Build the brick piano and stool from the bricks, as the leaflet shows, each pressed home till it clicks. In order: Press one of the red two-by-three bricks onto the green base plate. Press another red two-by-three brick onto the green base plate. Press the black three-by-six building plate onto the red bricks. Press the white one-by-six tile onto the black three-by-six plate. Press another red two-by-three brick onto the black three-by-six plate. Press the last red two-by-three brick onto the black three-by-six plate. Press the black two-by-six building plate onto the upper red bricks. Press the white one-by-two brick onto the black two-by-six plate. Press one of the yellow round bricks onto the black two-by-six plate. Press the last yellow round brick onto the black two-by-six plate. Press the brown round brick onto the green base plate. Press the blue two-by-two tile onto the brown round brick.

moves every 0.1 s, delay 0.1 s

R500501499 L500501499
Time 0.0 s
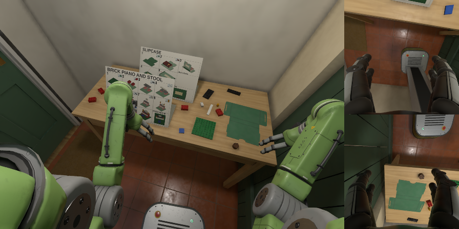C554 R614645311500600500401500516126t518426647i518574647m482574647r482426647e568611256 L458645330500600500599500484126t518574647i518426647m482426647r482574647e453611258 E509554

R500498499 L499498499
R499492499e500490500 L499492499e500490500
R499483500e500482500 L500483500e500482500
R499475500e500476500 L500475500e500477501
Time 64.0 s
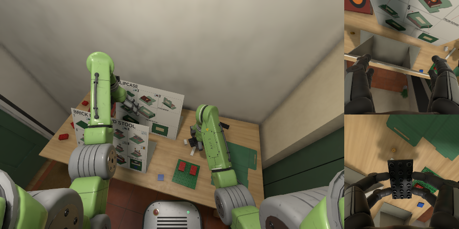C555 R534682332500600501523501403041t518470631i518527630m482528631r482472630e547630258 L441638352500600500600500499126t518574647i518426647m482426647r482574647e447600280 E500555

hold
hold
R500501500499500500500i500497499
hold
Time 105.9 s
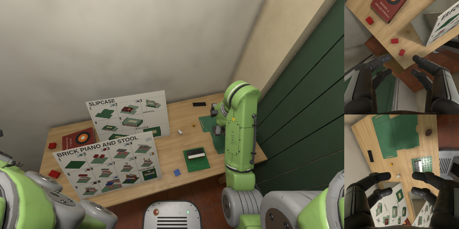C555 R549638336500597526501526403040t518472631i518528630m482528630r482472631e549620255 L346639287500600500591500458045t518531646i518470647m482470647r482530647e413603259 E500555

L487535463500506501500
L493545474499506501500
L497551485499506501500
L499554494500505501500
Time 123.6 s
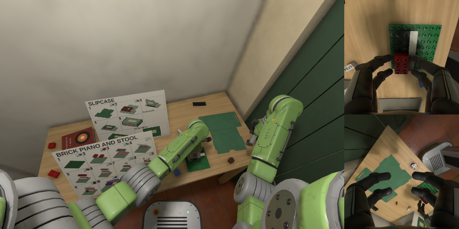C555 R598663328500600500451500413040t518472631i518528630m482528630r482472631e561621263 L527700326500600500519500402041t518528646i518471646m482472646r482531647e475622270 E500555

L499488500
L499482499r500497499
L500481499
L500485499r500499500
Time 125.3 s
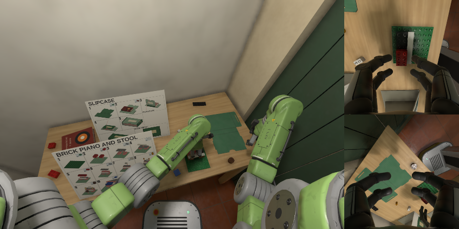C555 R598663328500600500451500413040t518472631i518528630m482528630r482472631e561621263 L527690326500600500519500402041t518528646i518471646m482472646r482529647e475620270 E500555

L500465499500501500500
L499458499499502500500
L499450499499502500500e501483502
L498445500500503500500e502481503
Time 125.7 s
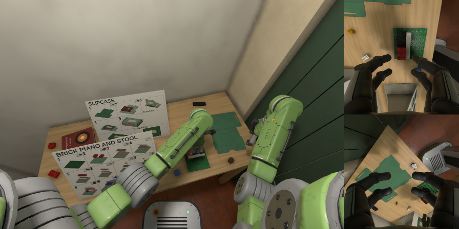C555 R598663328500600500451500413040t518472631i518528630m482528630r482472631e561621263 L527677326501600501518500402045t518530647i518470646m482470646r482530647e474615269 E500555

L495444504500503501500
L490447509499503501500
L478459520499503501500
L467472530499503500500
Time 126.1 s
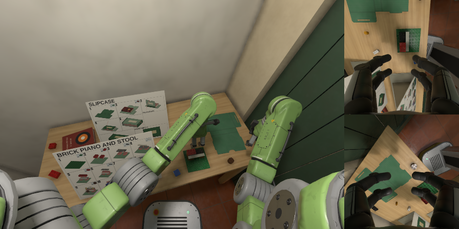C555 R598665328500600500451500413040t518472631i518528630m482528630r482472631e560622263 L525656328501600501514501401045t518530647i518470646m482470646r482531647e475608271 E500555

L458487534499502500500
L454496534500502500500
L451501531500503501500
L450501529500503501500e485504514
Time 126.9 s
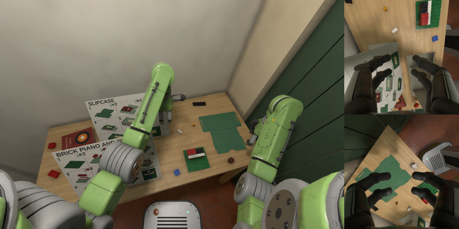C555 R598663328500600500451500413040t518472631i518528630m482528630r482472631e560621263 L489647352501600500506500400045t518530647i518470646m482470646r482531647e464604282 E500555

L444501515500502501500
L443500512500503501500
L443500509501503501500
L443501507501503501500
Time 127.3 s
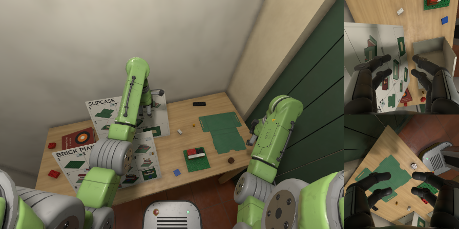C555 R598663328500600500451500413040t518472631i518528630m482528630r482472631e561621263 L466647359501600499502499400045t518530647i518470646m482470646r482531647e456604286 E500555

L442501504501503501500
L442500501500503501500
L442501497500502500500
L442500495500502500500
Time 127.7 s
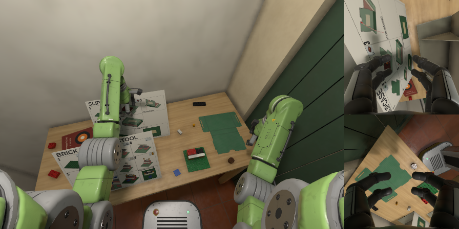C555 R598663327500600500451500413040t518472631i518528630m482528630r482472631e561621263 L442647362501600500498500400045t518530647i518470646m482470646r482531647e447604287 E500555

L443500492501503501500
L444500489500503501500
L444501486500503501500
L444501484500503501500
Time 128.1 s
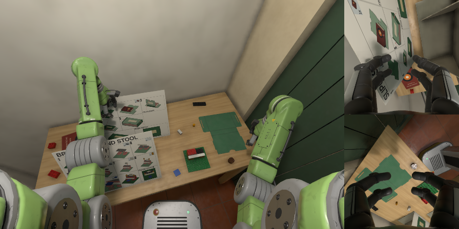C555 R598663327500600500451500413040t518472631i518528630m482528630r482472631e561621263 L419647359501600500494500400045t518530647i518470646m482470646r482531647e438605287 E500555

L445501481500503501500
L446500478500502501500
L447500475500502501500
L449500473500503501500
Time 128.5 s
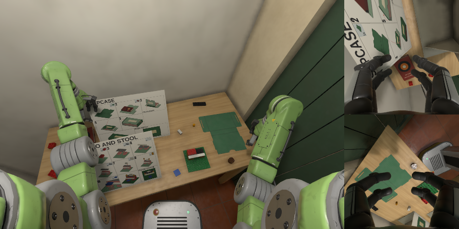C555 R598663327500600500451500413040t518472631i518528630m482528630r482472631e561621263 L396647352501600500490500401045t518530647i518470646m482470646r482531647e429605285 E500555

L451500470500503501500
L452501468500503500500
L453500466
L454500464500502501500
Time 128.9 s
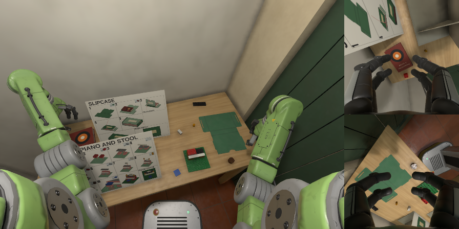C555 R598663328500600500451500413040t518472631i518528630m482528630r482472631e561621263 L375647340501600500486500401045t518530647i518470646m482470646r482531647e420605282 E500555

L457501461500503501500
L459500459500503501500
L461500457500503501500
L462501456500503501500
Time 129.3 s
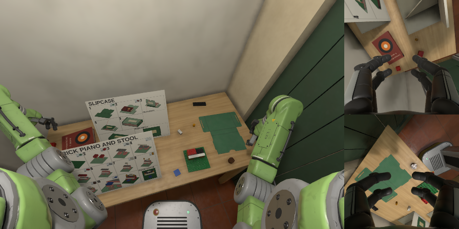C555 R598663328500600500451500413040t518472631i518528630m482528630r482472631e561621263 L357647325501600500482500402045t518530647i518470646m482470646r482531647e412605276 E500555

L465505454500503501500
L468512455
L476526462499502500500
L483541472499503500500
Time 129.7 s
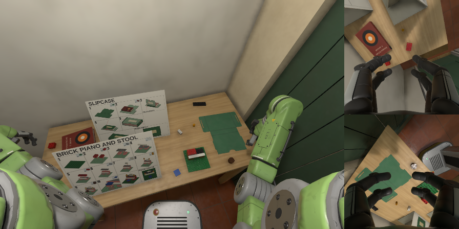C555 R598663328500600500451500413040t518472631i518528630m482528630r482472631e561621263 L342649307500600501478501402045t518530647i518470646m482470646r482531647e406607269 E500555

L492552484500503501500
L497556494500503501500
L501556499500503501500
L501552500
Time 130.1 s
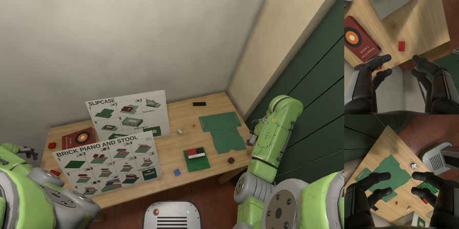C555 R598663328500600500451500413040t518472631i518528630m482528630r482472631e561621263 L337668299501600500474500403045t518530647i518470646m482470646r482531647e405616265 E500555

L502545500500502502500
L502538500
L501529501
L501522501
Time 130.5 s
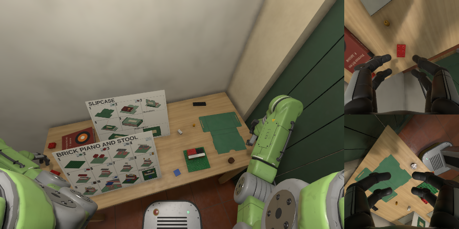C555 R598663328500600500451500413040t518472631i518528630m482528630r482472631e561621263 L337687299501600499471500404045t518530647i518470646m482470646r482531647e406622265 E500555

L501513501
hold
hold
hold
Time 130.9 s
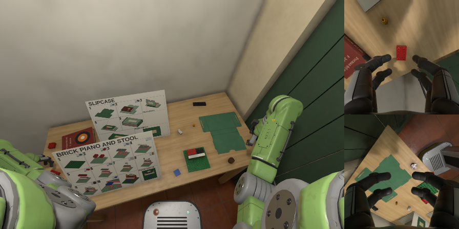C555 R598663328500600500451500413040t518472631i518528630m482528630r482472631e561621263 L337693299500600500471500404045t518530647i518470646m482470646r482531647e406623265 E500555

hold
hold
L501500500
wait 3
L502509499500501499500
L504517498
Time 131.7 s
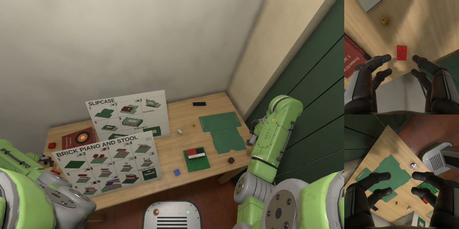C555 R598663328500600500451500413040t518472631i518528630m482528630r482472631e561621263 L337692299500600500471500404045t518530647i518470646m482470646r482531647e406623265 E500555

L505521498
L504520498501501501500
L503521499
L502522498
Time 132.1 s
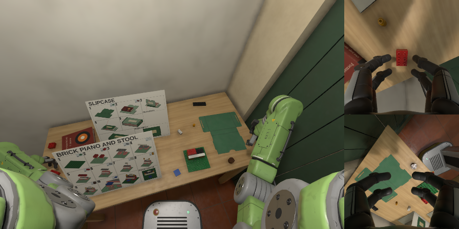C555 R598663328500600500451500413040t518472631i518528630m482528630r482472631e561621263 L339700299501600500470500405045t518530647i518470646m482470646r482531647e406625265 E500555

L500517499500500500500
L500512500
L500507500
L500504500
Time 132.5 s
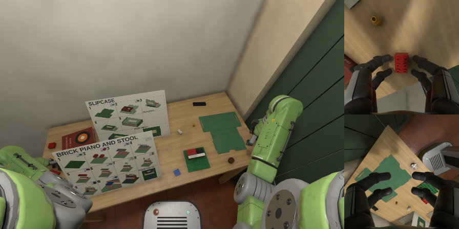C555 R598663328500600500451500413040t518472631i518528630m482528630r482472631e561621263 L339707299501600500470500405045t518530647i518470646m482470646r482531647e405625265 E500555

hold
L501501499
hold
hold
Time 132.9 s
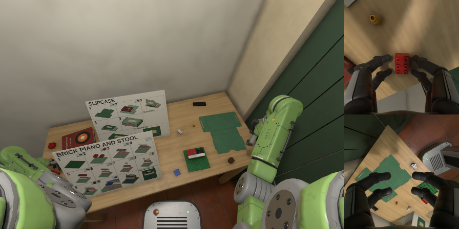C555 R598663328500600500451500413040t518472631i518528630m482528630r482472631e561621263 L339708299500600500470500405045t518530647i518470646m482470646r482531647e405625265 E500555

Lt500496500i500503500m500502500r500497500
L500500499500499501500t500494500i500505500m500505500r500495500
Lt500494500r500495500
Lt500494500i500505500m500504500r500495500
Lt500494500i500505500m500504500r500495500
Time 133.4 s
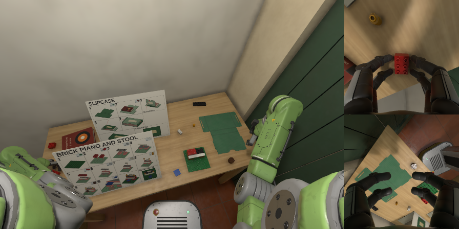C555 R598663328500600500451500413040t518472631i518528630m482528630r482472631e561621263 L339708299500600500470500404036t518525647i518473646m482473646r482527647e406626265 E500555

Lt500494500i500505500m500504500r500495500
Lt500497500i500505500m500504500r500495500
Lt500500499i500499500m500504500r500495500
Lt500493498i500508498m500507499r500493498
Lt500482493i500523491m500521492r500478491
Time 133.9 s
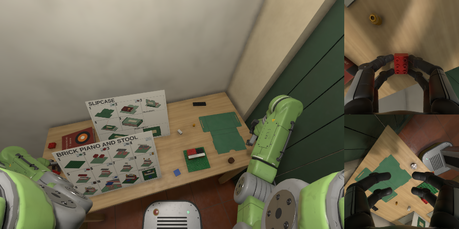C555 R598663328500600500451500413040t518472631i518528630m482528630r482472631e561621263 L339708299500600500470500404029t518521647i518476647m482477647r482522647e406626265 E500555

L500498500t500473488i500536483m500534484r500466483
L500494500t500472486i500539480m500538480r500463480
L500489499r500464481
L501485499r500465481
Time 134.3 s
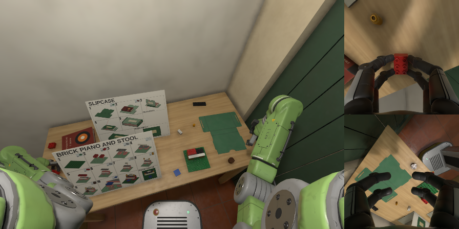C555 R598663328500600500451500413040t518472631i518528630m482528630r482472631e561621263 L339706299500600500470500404025t518518646i518477646m482478646r482519646e406626265 E500555

L500480499
L500478500i500539480
L500485500
hold
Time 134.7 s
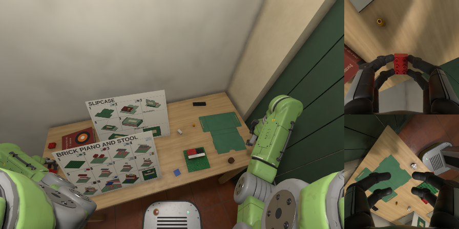C555 R598663328500600500451500413040t518472631i518528630m482528630r482472631e561621263 L339699299499600500470500404025t518518646i518477646m482478646r482519646e408625264 E500555

hold
hold
L500490499
L500478499
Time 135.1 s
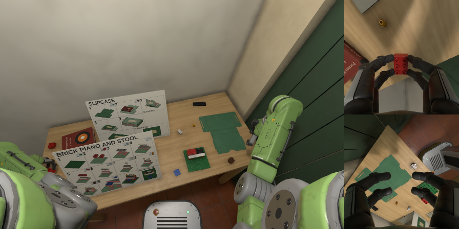C555 R598663328500600500451500413040t518472631i518528630m482528630r482472631e561621263 L339697299500600500470500404025t518518646i518477646m482478646r482519646e408625264 E500555

L500464499500499500500
L501457499500498499500
L500449500500498499500
L500446500500498499500
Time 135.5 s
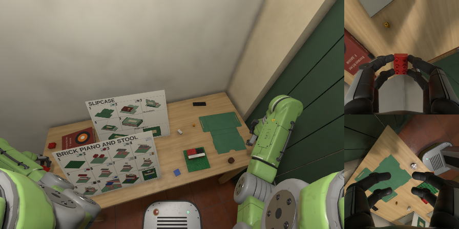C555 R598663328500600500451500413040t518472631i518528630m482528630r482472631e561621263 L339684299499600500472500404025t518518646i518477646m482478646r482519646e408623264 E500555

L500444500500498499500e495481503
L501443500499497499500e492479504
L503443504
L505445511500498499500
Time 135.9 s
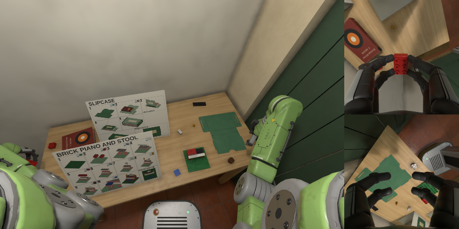C555 R598664328500600500451500413040t518472631i518528630m482528630r482472631e561621263 L339662299499600500475500403025t518518646i518477646m482478646r482519646e407616265 E500555

L512453521500497499500
L519461531
L526474540500498499500
L531485545500498499500
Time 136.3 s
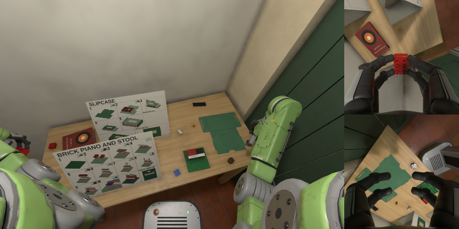C555 R598664328500600500451500413040t518472631i518528630m482528630r482472631e561622263 L344642307499600500478500402025t518518646i518477646m482478646r482519646e407604269 E500555

L534494545500497499500
L536498544500497500500
L539501542
L541501540501498500500
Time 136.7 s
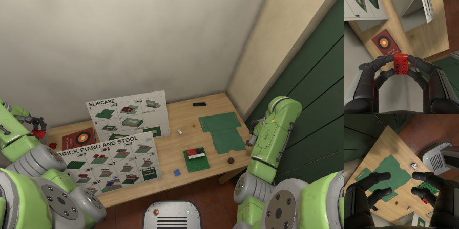C555 R598664328500600500451500413040t518472631i518528630m482528630r482472631e561622263 L357638325500600500482500402025t518518646i518477646m482478646r482519646e412599277 E500555

L543501537501497499500
L545500536
L547501533500498500500t500474488
L548500532500498500500
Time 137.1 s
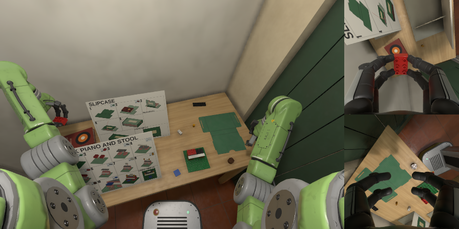C555 R598664328500600500451500413040t518472631i518528630m482528630r482472631e561622263 L375638342500600500485500401025t518518646i518477646m482478646r482519646e420598283 E500555

L549500529501497499500
L550500527501497499500
L552501523
L553500521500498500500
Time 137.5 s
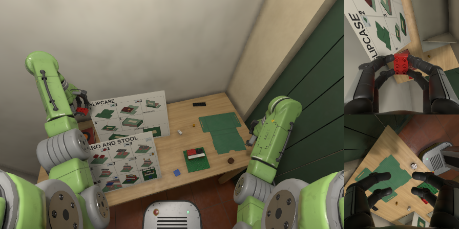C555 R598665327500600500451500413040t518472631i518528630m482528630r482472631e561622263 L395638354500600500489500401025t518518646i518477646m482478646r482519646e428596288 E500555

L554500519501498499500
L555500516501497499500
Re500501500 L556501513e522490503
L556501511500498500500e522493503
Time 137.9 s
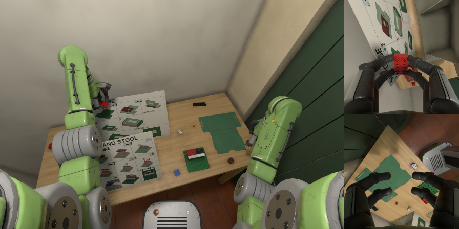C555 R598665327500600500451500413040t518472631i518528630m482528630r482472631e561622263 L417638363500600500492500400025t518518646i518477646m482478646r482519646e437594290 E500555

L556501508500498500500
L557501505500497499500
L557500503
L557500500500498499500
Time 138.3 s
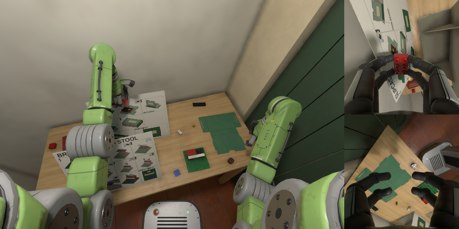C555 R598665327500600500451500413040t518472631i518528630m482528630r482472631e561622263 L441639367499600500495500400025t518518646i518477646m482478646r482519646e447592291 E500555

L558500497500498499500e522499499
L557500494500497499500e522504498
L557500491e522503497
L556501489500498500500e522500496
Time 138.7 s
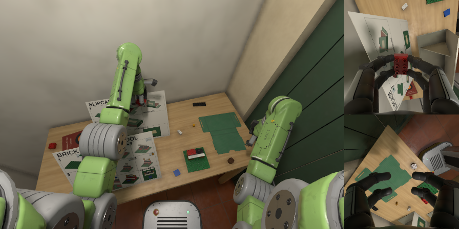C555 R598664327500600500451500413040t518472631i518528630m482528630r482472631e561622263 L464638366500600500499500400025t518518646i518477646m482478646r482519646e456591291 E500555

L555501486500498500500e522498494
L555501483500497499500e521499493
L554500481500497499500e521501493
L553500479500498499500e521502493
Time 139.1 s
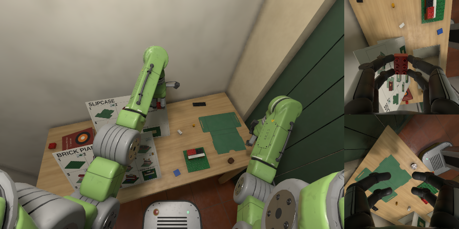C555 R598664327500600500451500413040t518472631i518528630m482528630r482472631e561622263 L488638361499600500502500400025t518518646i518477646m482478646r482519646e465591289 E500555

L552500476500498499500e520500491
L551500473500498499500e519498489
L549501470500497500500
L548502468i500539479m500538479r500466482
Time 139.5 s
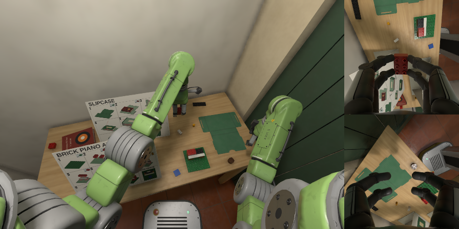C555 R598664327500600500451500413040t518472631i518528630m482528630r482472631e560622263 L510638352500600500506500400025t518518646i518477646m482478646r482519646e473591285 E500555

L546504466500498499500e518502487
L543509465500498499500e516505486
Re500499500 L538521466500497499500e513512486
L532532470500497499500
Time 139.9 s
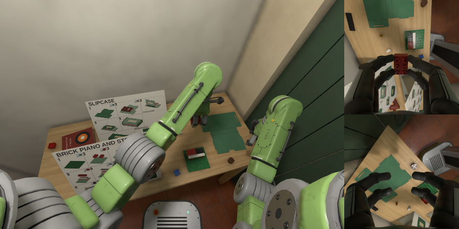C555 R598664328500600500451500413040t518472631i518528630m482528630r482472631e560622263 L529639338499600501509501400025t518518646i518478646m482478646r482519646e481591280 E500555

L521545478
L512552486500498499500
L505557493500498499500
L501558497500498499500
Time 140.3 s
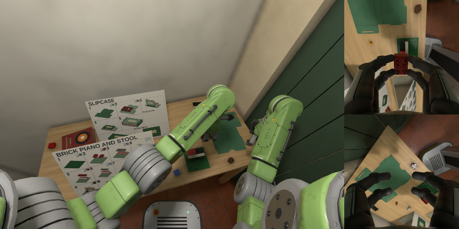C555 R598663328500600500451500413040t518472631i518528630m482528630r482472631e560621263 L539655329499600500513501401025t518518646i518478646m482479646r482519646e484599276 E500555

L499555499500498500500
L499551500501498499500
L499544500501498499500
L498537500
